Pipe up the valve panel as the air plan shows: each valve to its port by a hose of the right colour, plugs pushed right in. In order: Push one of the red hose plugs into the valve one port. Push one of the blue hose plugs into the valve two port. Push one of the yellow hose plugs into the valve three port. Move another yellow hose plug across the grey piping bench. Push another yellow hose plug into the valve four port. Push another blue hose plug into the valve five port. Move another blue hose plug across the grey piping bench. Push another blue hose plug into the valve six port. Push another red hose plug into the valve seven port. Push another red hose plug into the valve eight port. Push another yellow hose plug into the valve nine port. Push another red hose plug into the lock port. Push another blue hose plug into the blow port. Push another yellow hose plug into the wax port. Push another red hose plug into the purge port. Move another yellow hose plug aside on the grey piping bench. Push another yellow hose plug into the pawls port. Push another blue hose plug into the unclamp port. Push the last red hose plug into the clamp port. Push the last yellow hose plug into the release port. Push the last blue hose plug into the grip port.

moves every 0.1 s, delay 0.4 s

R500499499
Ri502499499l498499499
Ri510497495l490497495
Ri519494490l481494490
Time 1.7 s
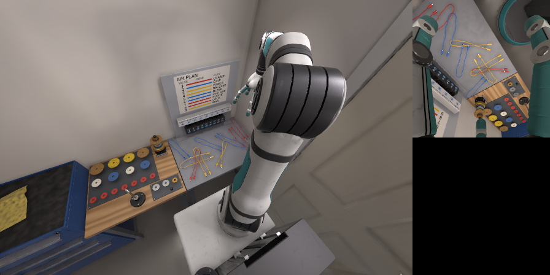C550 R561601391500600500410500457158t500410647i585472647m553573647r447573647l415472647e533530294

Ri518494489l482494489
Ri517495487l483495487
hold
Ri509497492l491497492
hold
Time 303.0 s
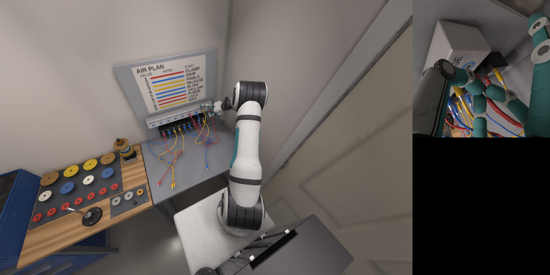C550 R513669460444565551499561421008t500492629i589471646m510509632r490511633l411471645e538565349

R499495502
R499496502m495497497r505496497
hold
R499497501
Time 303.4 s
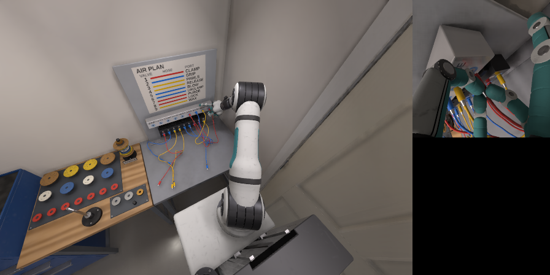C550 R512669462444565551499561421008t500492629i589471646m510509632r490511632l411471645e537566349

hold
hold
hold
hold
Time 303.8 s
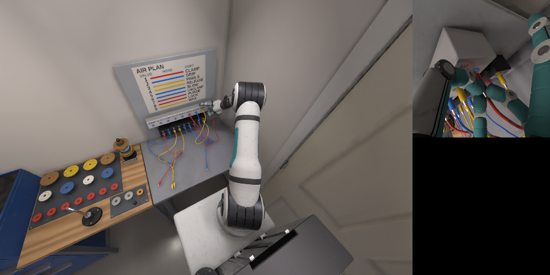C550 R512668462444565551499561421008t500493629i589471646m510509632r490511632l411471645e537566349

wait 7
Rt500501499i501500499m494496496r506495496l499500500
Rt500503498m493495495r507493495
R498497503t500503498r507493494
R497497505l501500500
R497497507t500502499m492495494
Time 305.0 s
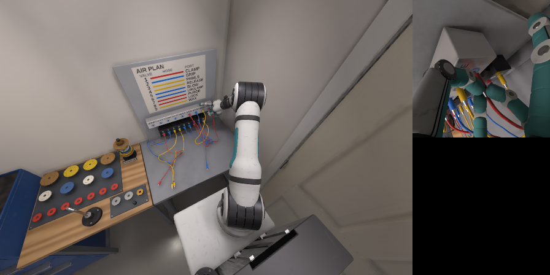C550 R512668462444566551499561421008t500493629i589471645m510509632r490511632l411471645e537566349

R496498508
R496498507m492495495
R496497508
hold
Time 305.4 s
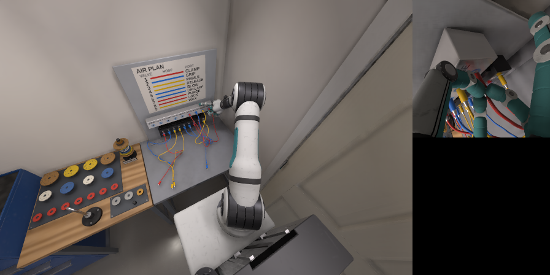C550 R512668464444566551499561421005t500496627i589471645m510509632r491510632l411471645e537567350

hold
R499498503t500499502i499500501m493495496r507494496
R501498499t500498503m494496497r506495497
R501498497t500497502m495497497
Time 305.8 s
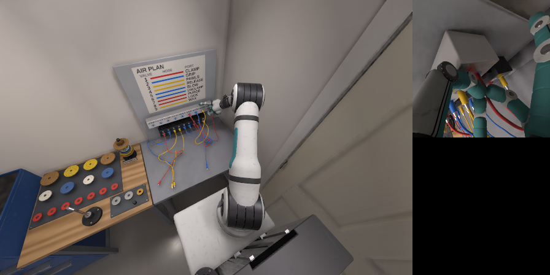C550 R511668464444566550500561420005t500496626i589471645m510509632r490511632l411471645e536568351

R502498495t500497502r505496497
R503498494t500498502m495498497
R504498492i501500499m495499498r505498497l499500500
R504498492t500499501i503499499l498499499
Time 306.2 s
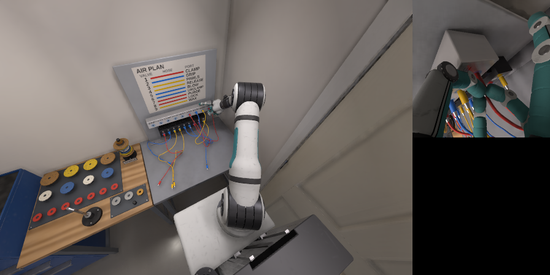C550 R512668463444565551499561421005t500496628i589471645m510509633r490510633l411471645e537567350

R503498494i504499498r504499498l497499499
R502498496i504499498r504499498l496499498
Rt500500501i503499498l496499498
Ri503499498l497499498
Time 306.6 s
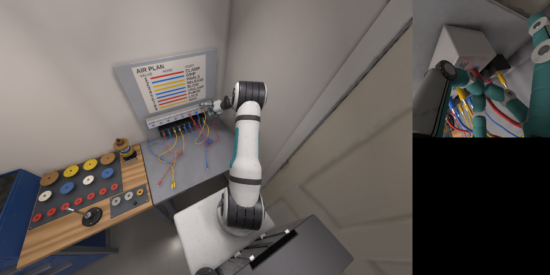C550 R513668460444565551499561421004t500493630i590471645m508508632r491508632l410471645e538565348

Rt500500502i520494486m497500500r504499500l480493486
Rt500503502m496498501r505498501
R501499497t500496502i512496491m499503501r501503500l488496491
R502498496t500491500i504498496m501507499r499507498l496499496
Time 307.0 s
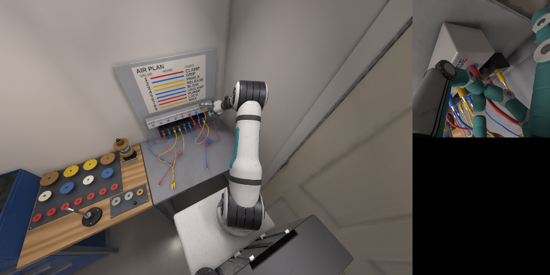C550 R513668460444565551499561421003t500493631i594469643m508507632r492507632l406470643e538564348

R504497494t500488500m503511498r497511497
R506496491t500489500m506512499r494512499
R507494488t500491500i501500499m506508500r494508500
R508494483t500494500m504504501r496504501
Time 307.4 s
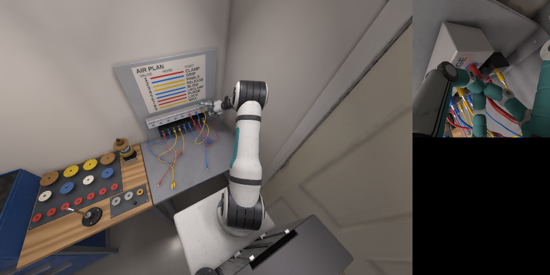C550 R514668459444565551499561421007t500489633i611464631m508509633r492509633l389464631e538564347

R508493479
R505494470499498498500
R501495462499495496500
R492498454499489494500
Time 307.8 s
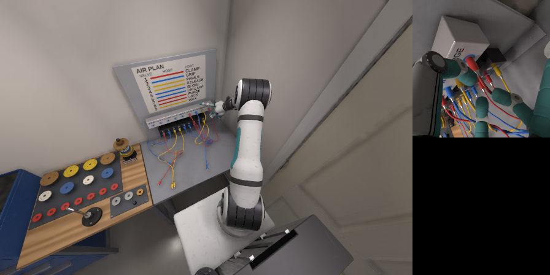C550 R516666455444565551499561421030t500478633i612463629m513519632r487519632l388464629e539562346

R484502450499484492500
R479505450501480491500
R477506451503477490500
R476507453504474490500
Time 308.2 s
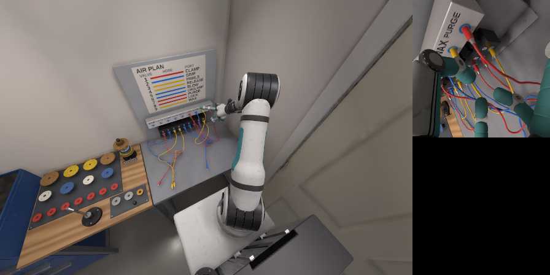C550 R517664441444568548506561421033t500476633i613463629m514520633r486520632l388464629e539554338

R476508454504471490500
R476509456505469490500
R476509458506468490500
R476510460506467491500
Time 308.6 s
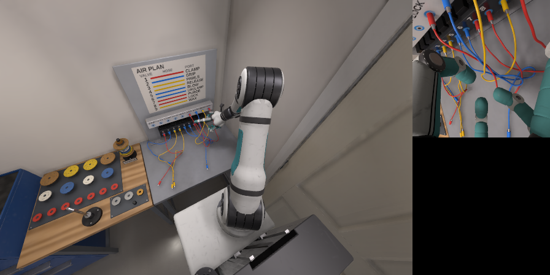C550 R507667419442575532539560430033t500476633i613463629m514520633r486520632l388464629e535546331

R476510461505466493500
R476510462505465494500
R476511463506464494500
R476512464505464495500
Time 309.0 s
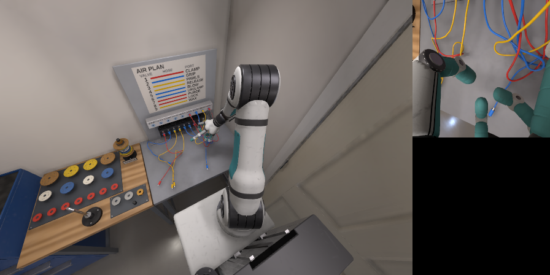C550 R495672398445583509577554468033t500476633i613463629m514520633r486520632l388464629e529543326

R476513465504464496500
R475513466504463497500
R474514467504463498500
R474515468503463498500
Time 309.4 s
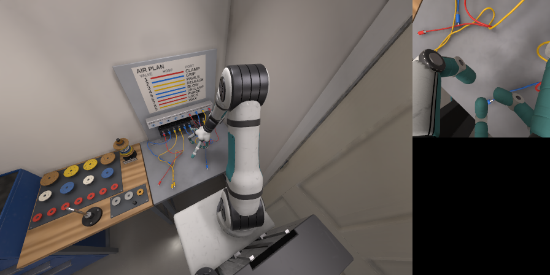C550 R484678381454588488586547519033t500476633i613463629m514520633r486520632l388464629e522543326

R473516468502463498500
R472517468502464499500
R471518468501465500500
R471519468500466500500
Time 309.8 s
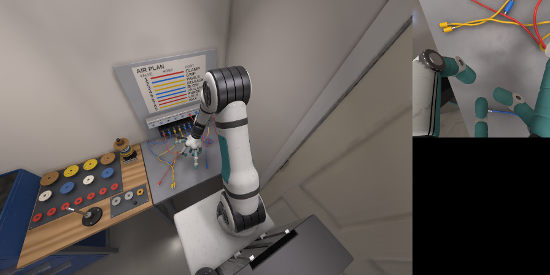C550 R474684368468591473567542561033t500476633i613463629m514520633r486520632l388464629e514545327

R471520469500468500500
R473521472500473500500
R476521476500478500500
R485518484499486500500
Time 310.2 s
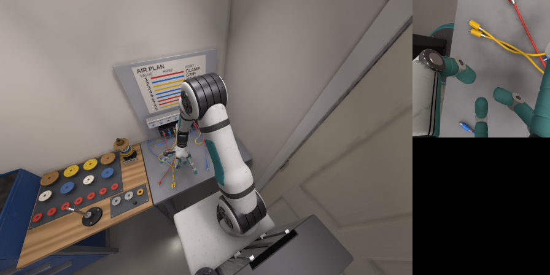C550 R459693352491592462519539590033t500476633i613463629m514520633r486520632l388464629e496551328

R494514492499493499500
R499507497499497500500
hold
hold
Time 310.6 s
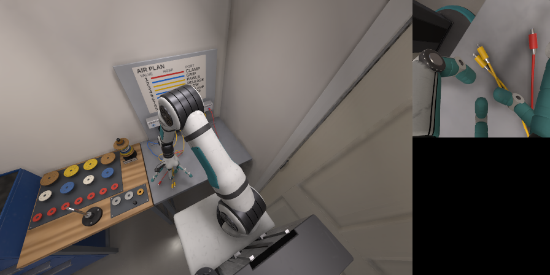C550 R449702342506592461487540591033t500476633i613463629m514520633r486520632l388464629e484559327

hold
hold
R502499500
R502499501
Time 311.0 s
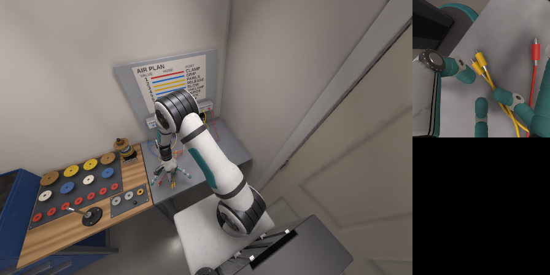C550 R448704342507591460485540590033t500476633i613463629m514520633r486520632l388464629e482561327

hold
hold
hold
R497500496501499501500
R492500492502498504500
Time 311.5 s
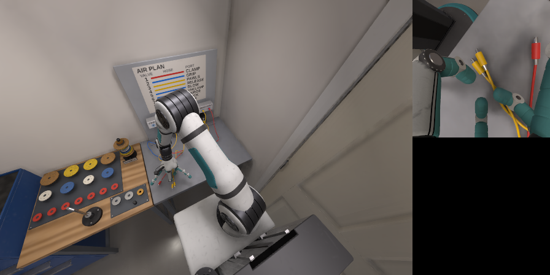C550 R449704342507591460485540590033t500476633i613463629m514520633r486520632l388464629e482561327

R484501487503498509500
R479503482505497513500
R474503478509496517500
R472502476512495518500
R474501478514494514500
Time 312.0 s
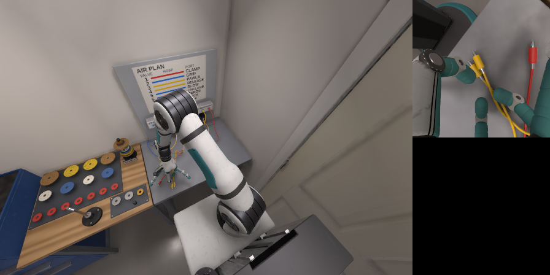C550 R446705340505592462483539591033t500476633i613463629m514520633r486520632l388464629e481560326

R477501481514493511500
R481502484511494507500
R486504488507495504500
R491507493504496502500
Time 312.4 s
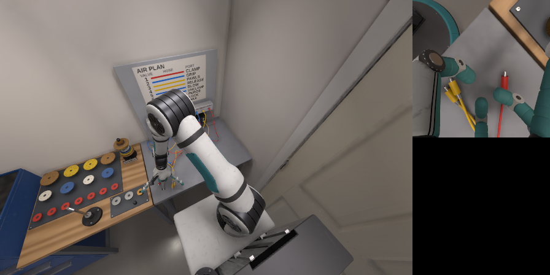C550 R432707331484596476469518593033t500476633i613463629m514520633r486520632l388464629e478555316

R497509496
R499507498
R499504499
R493501499
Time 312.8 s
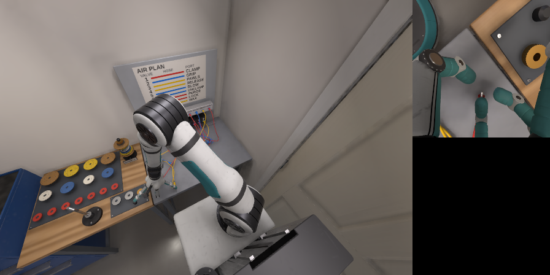C550 R425708326477597488460502592033t500476633i613463629m514520633r486520632l388464629e475555311

R486500500
R490499506
R499499513
R508499518
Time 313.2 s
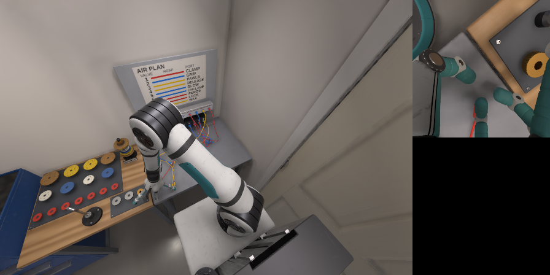C550 R423712325477597489459500591033t500476633i613463629m514520633r486520632l388464629e472558311

R514499518
R517498516
R517499512
R518499511l501500501
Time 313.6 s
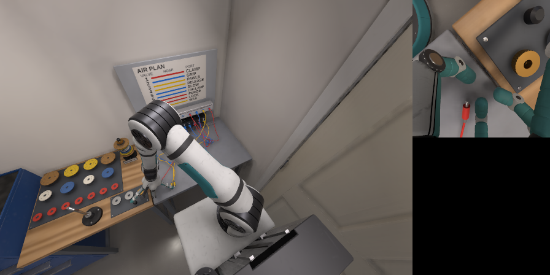C550 R419712329477597489459500591033t500476633i613463629m514520633r486520632l388464629e472559314

R517498511l499500500
R511493506l500500501
R504486501l499500500
R501482499
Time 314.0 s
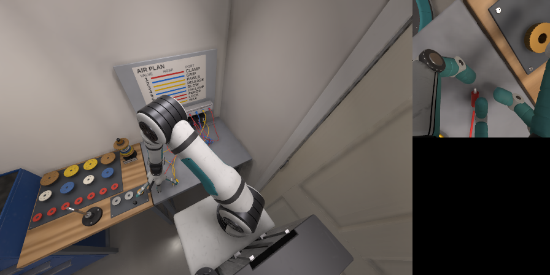C550 R426712335477597489459500591033t500476633i613463629m514520633r486520632l388463629e476558318

R501483499
R501490500
R502496500
hold
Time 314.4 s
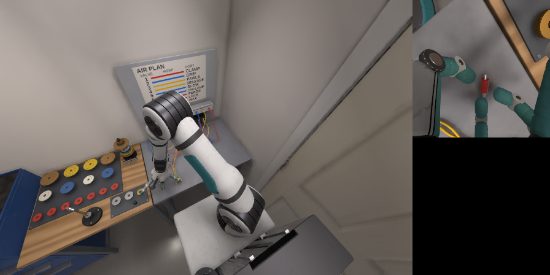C550 R430708338477597489459500591033t500475633i613463629m514520633r486520632l388463630e480554317

hold
hold
hold
R498501497
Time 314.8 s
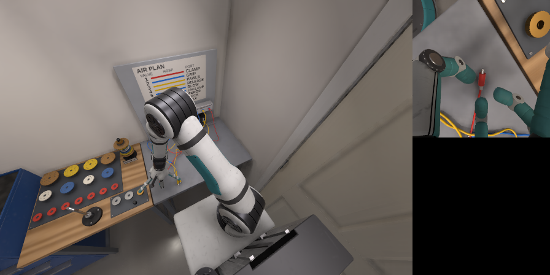C550 R430704338477597489459500591033t500475633i613463629m514520633r486520632l387463629e481553316

R496504496
R495505495
R495506496501500501500
R498507498
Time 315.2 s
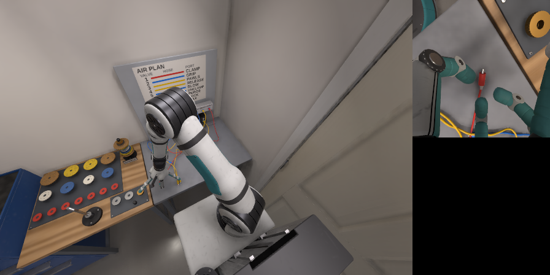C550 R430704338477597489459500591033t500475633i613463629m514520633r486520632l387463629e481553316

R501506499500500500500
R501504500
R501503500
hold
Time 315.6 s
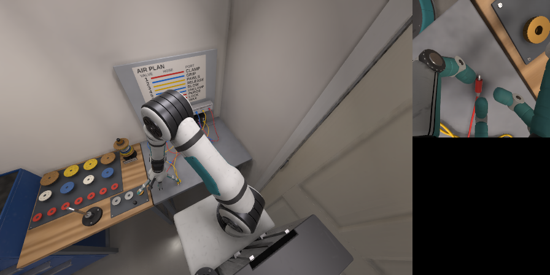C550 R427707336477597490459499591033t500475633i613463629m514520633r486520632l387463629e478555316

R501500499
R502499497
R503499494l501500501
R503499491
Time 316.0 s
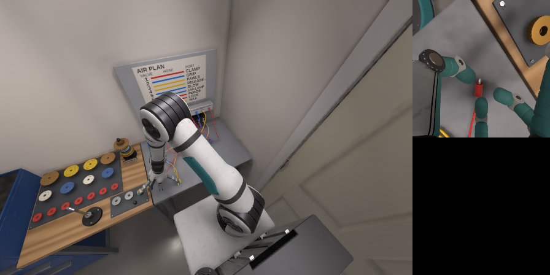C550 R427709336477597490459500591033t500475633i613463629m514520633r486520632l387463629e477557316

R504499488
R505499484l502500502
R505499482
R505499482l501500501
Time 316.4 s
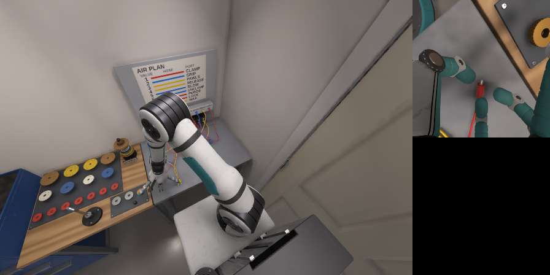C550 R428709334477597490459500591033t500475633i613463629m514520633r486520632l386463628e477556315

R505498484
R504493490
R502486496
R502482499
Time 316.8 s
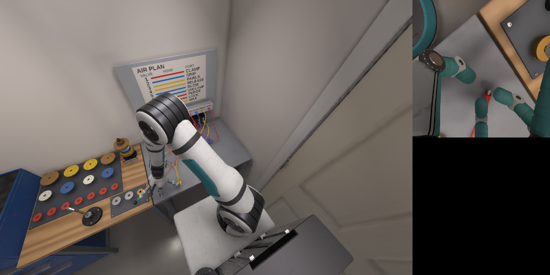C550 R429710328477597490459500591033t500475633i613463629m514520633r486520632l387463629e476555313

R502483500
R501489500
hold
hold
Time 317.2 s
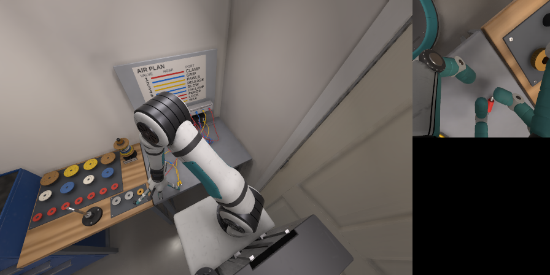C550 R430706324477597490459500591033t500475633i613463629m514520633r486520632l387463629e479550309

hold
R505499504499501500500
R510499509498503499500
R516499516495505497500
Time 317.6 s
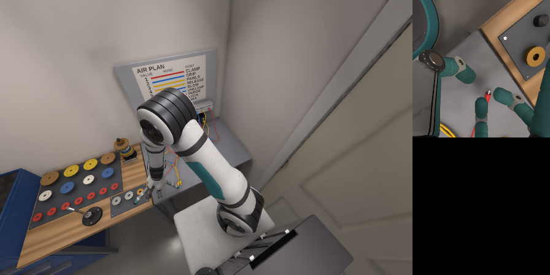C550 R430702324477597490459500591033t500475633i613463629m514520633r486520632l387463629e481549308

R521499523492506496500
R526499529489506493500
R529498532487505489500
R530498533488503486500
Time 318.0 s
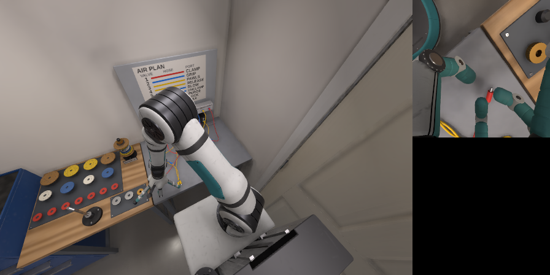C550 R433702327478597488462503592033t500475633i613463629m514520633r486520632l387463629e483549311

R530498532490501484500
R528499530493501484500
R524501526496502487500
R515506515497501492500
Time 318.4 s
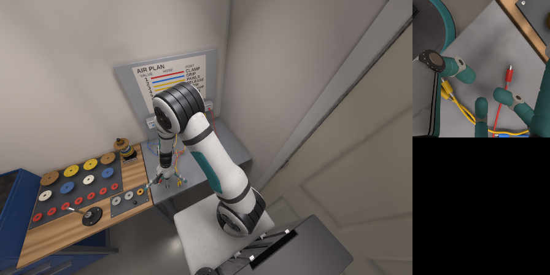C550 R443702337486596474470520593033t500475633i613463629m514520633r486520632l387463629e486552320

R507509506499500496500
R502506501500500498500
R501502499
hold
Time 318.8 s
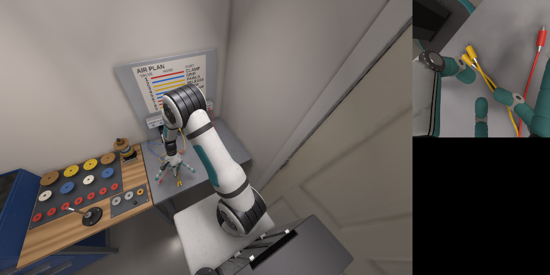C550 R456702351506592462479538590033t500475633i613463629m514520633r486520632l387463629e487560331

hold
R501503496
R500508491
R500512487
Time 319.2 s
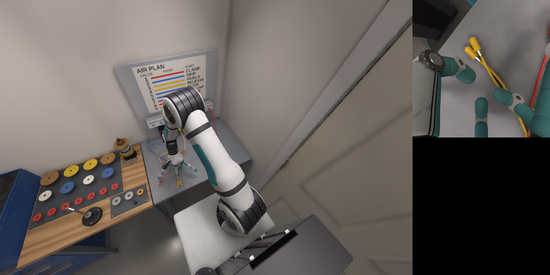C550 R457704351509592461481540590033t500475633i613463629m514520633r486520632l387463629e486561332

R501514485500501501500
R501513487
R500511491
R501510495
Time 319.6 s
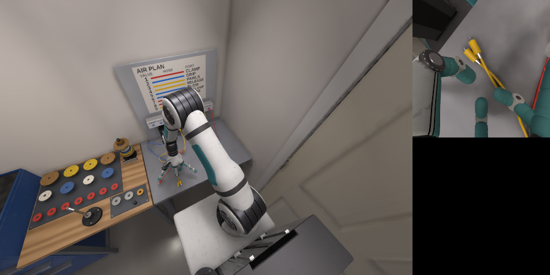C550 R457706350509592461480540590033t500475633i613463629m514520633r486520632l387463629e485562332

R501509498500501500500
R501506499
R501503499
hold
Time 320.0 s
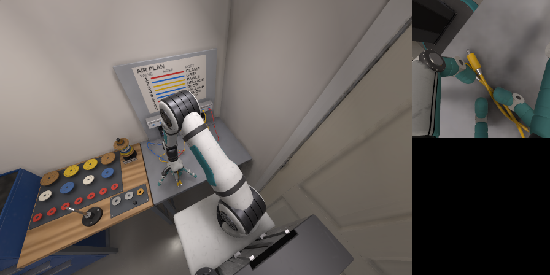C550 R456713344508592461481540590033t500475633i613463629m514520633r486520632l387463629e482566333

hold
hold
R502500500t500504500m498497500r502497500
Rt500507500m496494500r504495500
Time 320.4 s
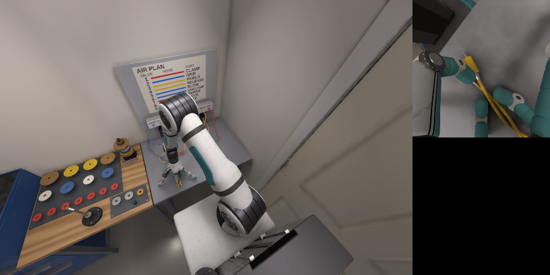C550 R456716344508592461482540590033t500475633i613463629m514520633r486520632l387463629e481567333

Rt500510500m494492500r505492500
Rr506492500
Rt500502499i499500501m499498499r501498499l501500500
Rt500501500i501500500m499499500r501499500l500500499
Rt500503500m497497500r502497500l499500499
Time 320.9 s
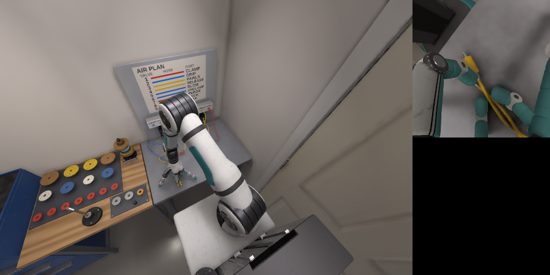C550 R456716344508592461482540590021t500482633i613463629m511515633r489515633l387463629e481567333

Rt500501499i499500501m498499499r501499499l499500500
Rt500503497i497501503m497497497r503497497l503501503
Rt500501500i500500499m498498499r502498499l501500500
Rt500501500i500500499m498498499r502499499l501500500
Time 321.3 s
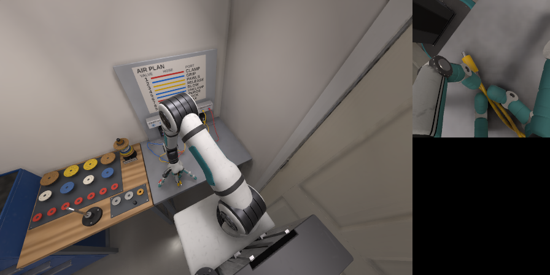C550 R456716344508592461482540590013t500486633i613463629m509512633r491512633l388463629e481567333

Rt500502499i498501502m497498498r502498498l501500500
Rt500502499i497501503r503498498l502501502
Ri496501503m497498498l503501502
Ri496501503l502501502
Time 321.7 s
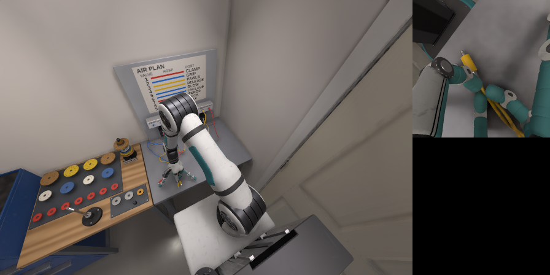C550 R456716344508592461482540590009t500488631i610464632m509510633r491510632l392465633e481567333

R501500500t500498502i507498494m499502501r501502501l492497493
Rt500500501i507498494m498500500r502500500l493498494
Rt500501499i501500499m497499498r503499498l498499498
Ri496501504r503498498l504501503
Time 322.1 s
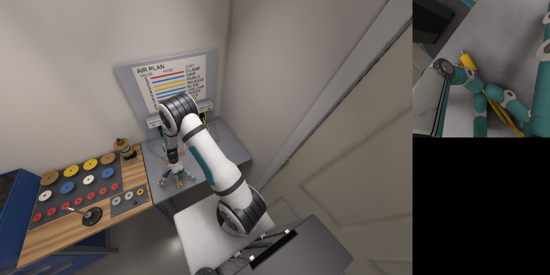C550 R456716344508592461482540590007t500490630i605466636m508508632r492509631l396466637e481567333

Rt500499501i504499496m498500500r502500500l497499497
Ri504499497r502500501
Ri506498495r503500501
R501498499m497500500
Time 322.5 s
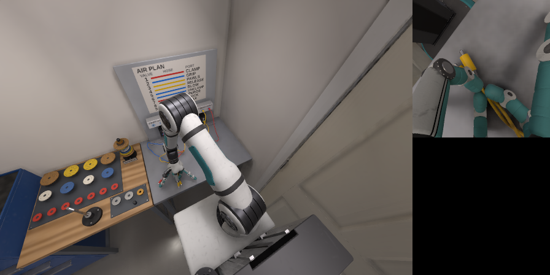C550 R456716344508592461482540590007t500490630i606465635m508509632r492509632l392465633e481567334

R501495499m496500499
R501492500r503500499
R501490500m495500498
R502488499
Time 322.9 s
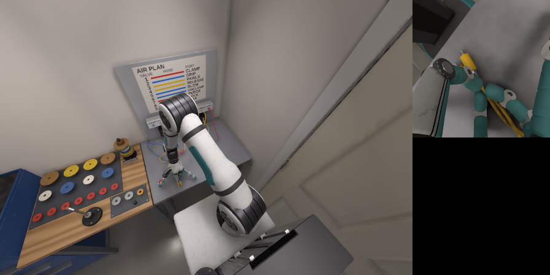C550 R456716344508592461482540590008t500489632i612464630m509509634r492510634l388463630e481567333

R502488499m495500497r504499498
R501491500
R501495500m494499497
Rm494499497r505499498
